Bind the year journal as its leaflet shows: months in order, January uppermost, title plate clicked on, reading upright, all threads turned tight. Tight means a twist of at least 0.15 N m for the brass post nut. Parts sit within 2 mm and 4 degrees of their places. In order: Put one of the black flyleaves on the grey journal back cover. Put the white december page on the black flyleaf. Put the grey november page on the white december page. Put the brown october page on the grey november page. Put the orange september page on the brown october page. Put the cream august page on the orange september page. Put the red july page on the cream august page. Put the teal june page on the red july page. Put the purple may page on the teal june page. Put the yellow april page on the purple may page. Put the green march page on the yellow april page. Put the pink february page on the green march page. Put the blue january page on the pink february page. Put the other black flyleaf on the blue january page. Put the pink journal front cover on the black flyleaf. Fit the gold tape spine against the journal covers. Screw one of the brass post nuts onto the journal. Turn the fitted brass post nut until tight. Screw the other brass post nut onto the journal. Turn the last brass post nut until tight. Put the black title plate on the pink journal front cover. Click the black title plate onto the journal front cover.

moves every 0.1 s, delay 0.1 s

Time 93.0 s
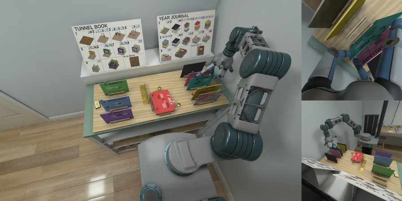C557 R606646394495600498480501598016t500483657i624500638m500518657r376500638e591567327 E490558

Rt500504500m500495500
hold
Rt500504500m500495500
Rt500504500m500495500
Rt500504500m500495500
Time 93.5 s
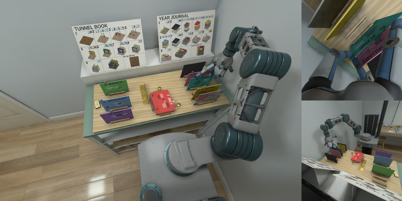C557 R606646394495600498480500598007t500487657i624500638m500513658r376500638e591567327 E490558

Rt500504500m500495500
Rt500505500m500495500
Rt500501500m500498499
R500499500t500500499i499500501r501500501
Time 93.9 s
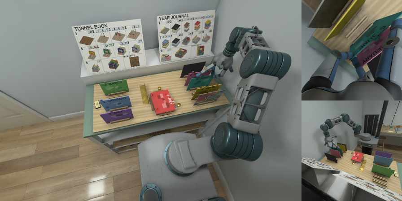C557 R606646394495600499480500598000t500491658i624500638m500510659r376500638e591567327 E490558

R496495500501499499500
R490488499i498500502r502500501
R483482496501499497500r501500501
R479479495501500496500r501500501
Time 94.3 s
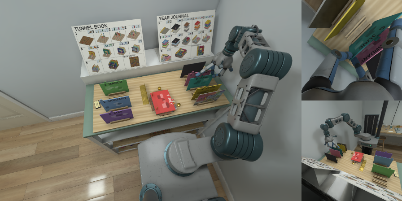C557 R604643394497600500479500598001t500489657i623500639m500509658r378500640e588564325 E490558

R474477494501500496500r502500502
R470477493501500495500
R467479492501500495500r501500500
R466482492500500495500r499500499
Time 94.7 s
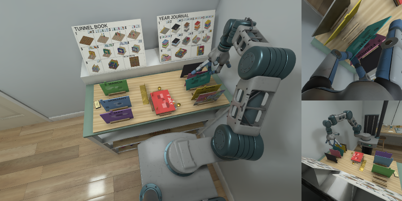C557 R592633391503600502479499598001t500489657i622500640m500509658r379500641e579557319 E490558

R467486493500500495500r500500499
R470490494500500496500r501500501
R475493494500500496500r501500501
R481495495500500497500
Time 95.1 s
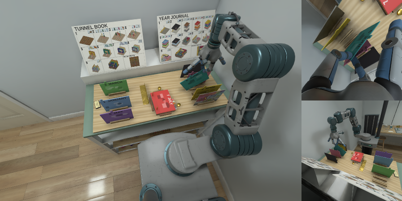C557 R579628389510599503479499598001t500489657i622500640m500509658r380500641e572553316 E490558

R489498498e494502500
hold
hold
hold
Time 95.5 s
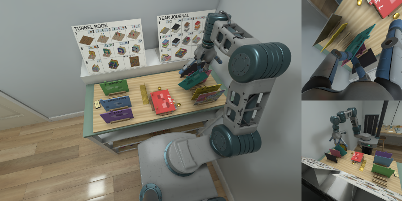C557 R575626388512599503479500598001t500489657i622500640m500509658r380500641e570553316 E490558

R493491498t500503499m500496498
R486482496500500501500t500510495i498500501m500485491r503500502
R480478493499503505500t500518489i496500504m500473481r506500505
R478480489498508509500t500522485i493500506m500466474r507500505
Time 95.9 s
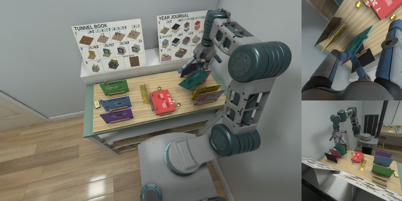C557 R571621387510599503479499598000t500491657i621500641m500508657r381500642e569552314 E490558

R478484481498515508500i493500505m500467474r507500505
R478486474498521506500i493500505r507500505
R477487471498524504500i493500505r507500505
R478489471498526504500i493500505r507500505
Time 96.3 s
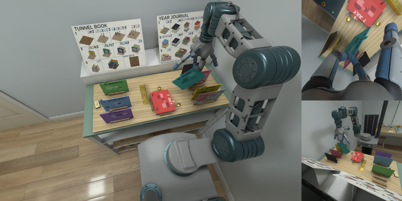C557 R561615378501600499503501600000t500492656i613500647m500507656r389500648e571551306 E490558

R479492473497526504500i493500505r507500504
R480496474497525506500i493500504
R482501475496523509500
R484505475495522512500i498500501r504500502
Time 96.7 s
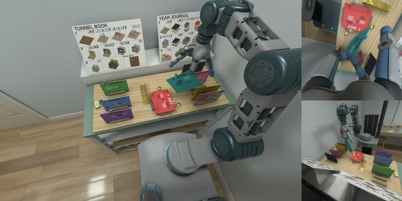C557 R552611367494600498539504592000t500492656i605500652m500507656r397500653e573545300 E490558

R486510478495521516500i497500502r505500502
R488513480495519519500i496500502
R491515482495517520500
R493517486495515521500i499500500r502500501
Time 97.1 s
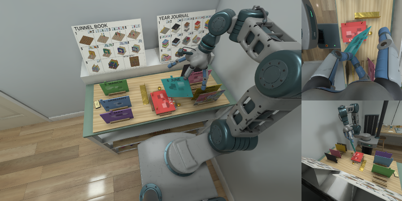C557 R545615358471596497561521576000t500492656i601500654m500507656r401500655e576544295 E490558

R495519488496514523500i499500500
R497521489497513524500i498500501
R498521491497512524500
R498522492497511524500
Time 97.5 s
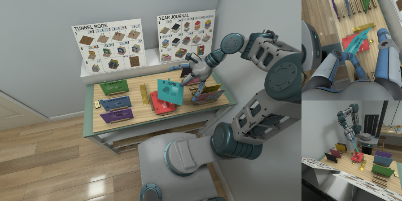C557 R542623354442582501565545562000t500492656i599500655m500507656r403500656e581545294 E490558

R499523493498511524500
R500523492498511524500e529518515
R500523492497512523500
R499523492496513523500
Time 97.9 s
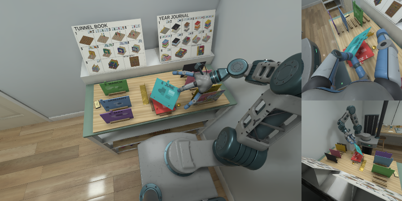C557 R541632351419558510554567550000t500492656i598500656m500507656r403500656e592552300 E490558

R498524493495513522500
R499525493494513521500
R499525492492514520500
R499524492490514519500
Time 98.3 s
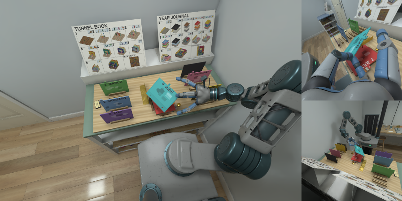C557 R540642348408531524538586536000t500492656i598500656m500507656r403500656e607568309 E490558

R499521492488513515500
R499518493487512511500
R499514495487509508500
R500510496489507505500e504511497
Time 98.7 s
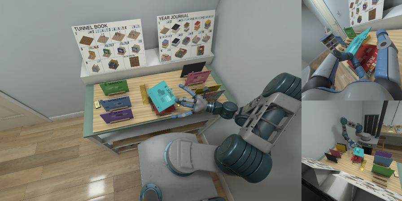C557 R540650345409516537523596514000t500492656i598500656m500507656r403500656e615582312 E490558

R500505498493504502500
R500501499
hold
hold
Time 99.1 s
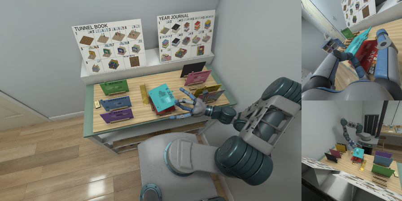C557 R540652345410517540520598504000t500492656i598500656m500507656r403500656e616583310 E490558

R499503499502503500500
R499506499503507501500
R499507499503509501500
R500506500502508501500
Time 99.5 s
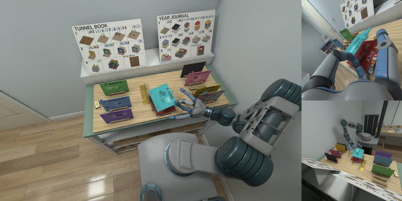C557 R540654345413515546520598506000t500492656i598500656m500507656r403500656e617588310 E490558

R500506500501505500500
R500506500
R500505499
R500505500
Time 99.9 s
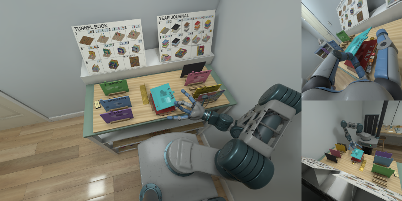C557 R540656345416514552520598506000t500492656i598500656m500507656r403500656e618592309 E490558

R500505500
R500505500
hold
hold
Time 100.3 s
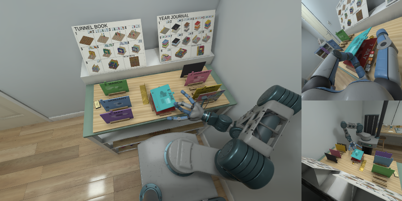C557 R540658345416514552520598506000t500492656i598500656m500507656r403500656e618594310 E490558

hold
R500501500t500515490i499500500m500474481
R500503501t500511494m500480487
R500505501500500498500t500508496i499500500m500484490
R500507500501500496500t500507496m500487492
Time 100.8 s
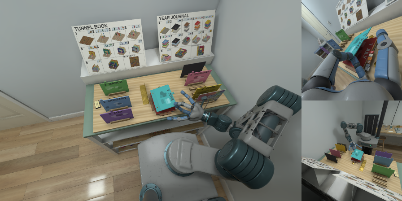C557 R540659345416515552520598506000t500492656i597500656m500508656r403500656e618594310 E490558

R499508500501500496500t500506497m500489494
R500508500501500496500t500505498m500491495
Rt500504498m500492496
Ri501500500m500493496r499500500
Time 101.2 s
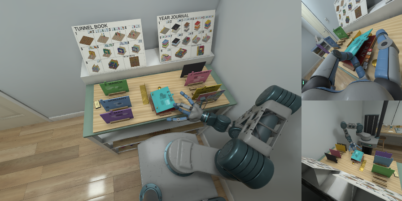C557 R540663345417519552526596507000t500491657i597500656m500508657r403500656e618594311 E490558

R500500500t500504498i502500499r498500499
Rt500503498i503500498m500494496r497500499
R500500500500500499500t500502499m500495498
R500500500499500498500t500501499i500500501m500498499r501500500
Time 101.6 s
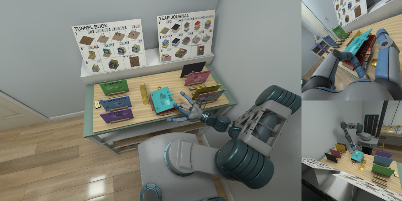C557 R540663345417519552527596507000t500490657i599500655m500509657r400500655e618594311 E490558

R500500500498500496500t500499500i498500501m500501500r502500501
R499500500495500492500t500497500m500503500e485473496
R499499500493500488500t500495500m500505500
R502499497492500487500t500493501i513500493m500508500r488500493e476455489
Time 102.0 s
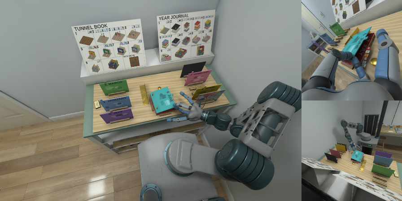C557 R540663345420532550537593501005t500488657i597500656m500512657r402500656e613584310 E490558

R506500496492500488500t500495501i518500489m500506500r482500489e476460482
R508499494494500489500i516500491r482500488e479465480
R508498493495500491500i514500490r486500490e485471483
R508498494495500492500i510500492r490500492e486473483
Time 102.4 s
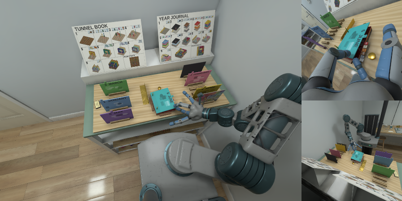C557 R543663342426549547551585492016t500483658i615500646m500518658r384500645e604569302 E490558

R504496496496498492500i509500493e482475485
R488493505501490493500r495500496e478483500
R472491514507481495500e477492515
R464490516510476496500i501500499e476496520
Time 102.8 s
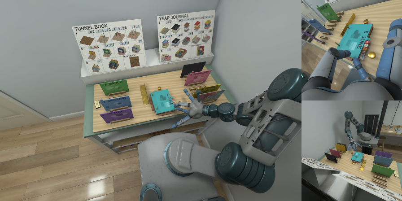C557 R538661344426556537560580501016t500483658i624500639m500517657r377500639e595562302 E490558

R463489509511475495500e476495519
R464488502513476495500
R464487497514477495500
R465486493514478494500
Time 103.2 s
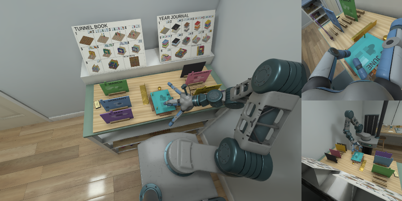C557 R523656345420557519559572537016t500483658i624500638m500517657r376500638e585559308 E490558

R466485492514478494500
R466485492514478494500
R467485492515478495500
R469484492515478495500
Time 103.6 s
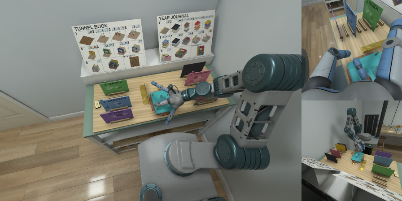C557 R508650342421561505548555569016t500483658i624500638m500517657r376500638e575553306 E490558

R470484492515478494500
R470484493514479494500
R471484494514479494500
R472484493515478494500
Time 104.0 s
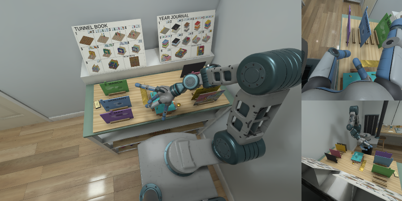C557 R495643338427569495525534591016t500483658i624500638m500517657r376500638e568549303 E490558

R471484493515478494500
R471485493515479494500
R471486493515479494500e487499499
R471490493514480495500e486501501
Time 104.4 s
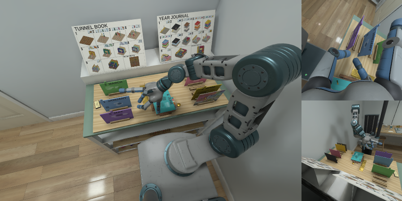C557 R483637335437577489496511599016t500483658i624500638m500517657r376500638e563547302 E490558

R472498493512483495500
R478513495507489497500
R485525496
R491526497
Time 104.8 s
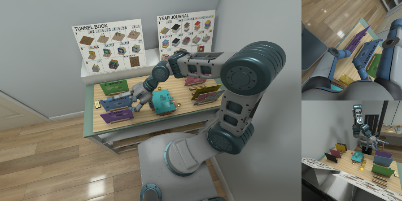C557 R474641333443581487479501598016t500483658i624500638m500517657r376500638e556549306 E490558

R495521499501500500500
R497511499
R499503500
hold
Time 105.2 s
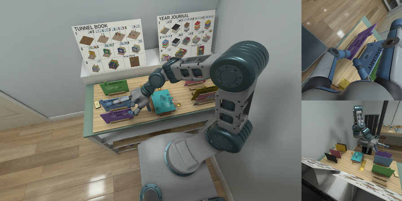C557 R472647333443581488479500598016t500483658i624500638m500517657r376500638e553550309 E490558

hold
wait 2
Rt500505500m500495500
hold
Rt500506500m500495500
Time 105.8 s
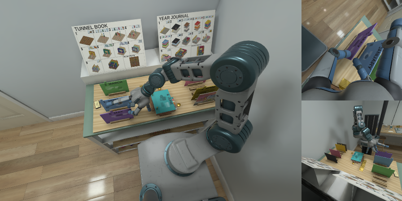C557 R472647333443581488479500598009t500486658i624500638m500515658r376500638e553550309 E490558

Rt500506500m500495500
Rt500506500m500495500
Rt500505500m500495500
R502495500t500502499m500499499
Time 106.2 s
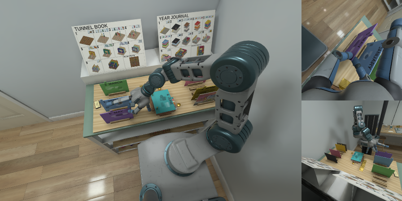C557 R472647333443581488479500598000t500492658i624500638m500511658r376500638e553550309 E490558

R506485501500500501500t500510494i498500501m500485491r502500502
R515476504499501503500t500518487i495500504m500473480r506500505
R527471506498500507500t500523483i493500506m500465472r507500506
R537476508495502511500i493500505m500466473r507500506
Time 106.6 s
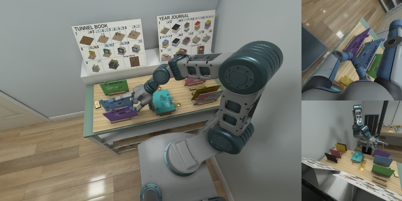C557 R478638334439578487479500598000t500494656i620500641m500509657r381500642e560547304 E490558

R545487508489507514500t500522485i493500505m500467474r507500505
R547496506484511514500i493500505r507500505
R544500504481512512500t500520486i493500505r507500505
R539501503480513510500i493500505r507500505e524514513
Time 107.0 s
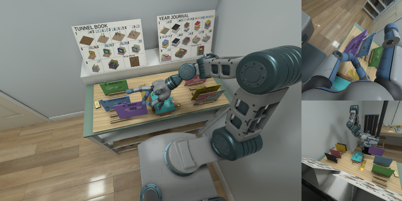C557 R497634336424562483492516598000t500495655i612500647m500509656r388500648e571549305 E490558

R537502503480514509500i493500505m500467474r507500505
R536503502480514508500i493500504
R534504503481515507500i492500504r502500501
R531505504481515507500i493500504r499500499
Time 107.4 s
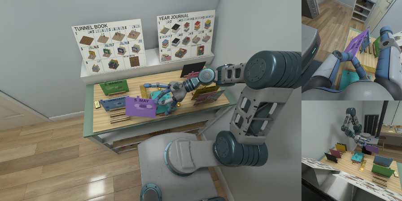C557 R512635337413548486509544590000t500494656i604500653m500509657r395500653e581555309 E490558

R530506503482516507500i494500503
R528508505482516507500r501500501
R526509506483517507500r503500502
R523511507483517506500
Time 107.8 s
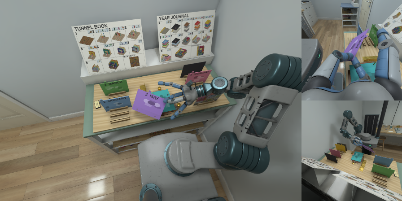C557 R524637340406535497523567571000t500494656i598500655m500509657r395500653e593561312 E490558

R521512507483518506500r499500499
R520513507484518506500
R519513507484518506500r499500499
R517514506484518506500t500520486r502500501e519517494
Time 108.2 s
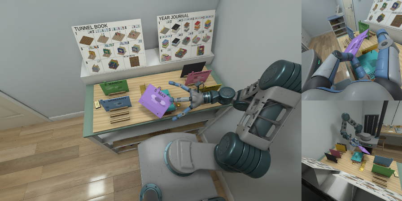C557 R533642343405528515531584544000t500494656i598500656m500509657r394500652e603568312 E490558

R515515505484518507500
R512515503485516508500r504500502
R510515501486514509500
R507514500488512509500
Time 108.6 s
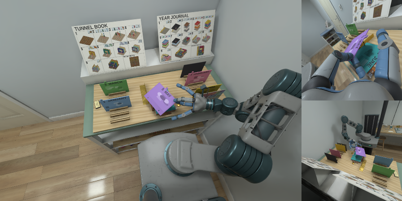C557 R539649345408521532527595517000t500494656i598500656m500509657r398500654e611577311 E490558

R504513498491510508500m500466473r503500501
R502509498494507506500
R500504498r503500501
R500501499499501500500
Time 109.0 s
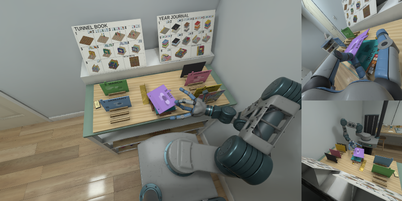C557 R540653344410516540520598505000t500494656i598500656m500509656r401500655e616584311 E490558

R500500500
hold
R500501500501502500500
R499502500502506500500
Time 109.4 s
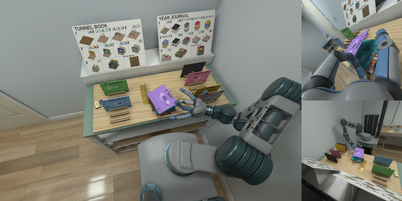C557 R540653344410517541520598504000t500494656i598500656m500509656r402500655e616584310 E490558

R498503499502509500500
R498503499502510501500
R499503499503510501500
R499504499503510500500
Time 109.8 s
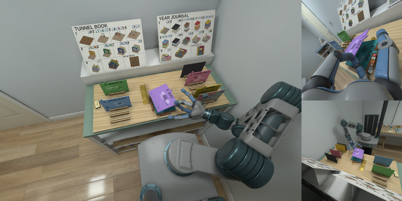C557 R540654345417514554520598505000t500494656i598500656m500509656r402500655e617589309 E490558

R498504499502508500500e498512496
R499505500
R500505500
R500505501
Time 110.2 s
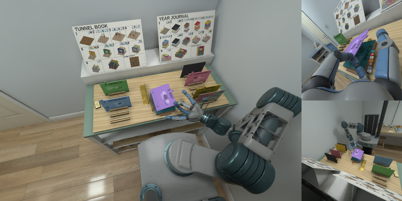C557 R539657345421513560521598505000t500494656i598500656m500509656r402500655e617594308 E490558

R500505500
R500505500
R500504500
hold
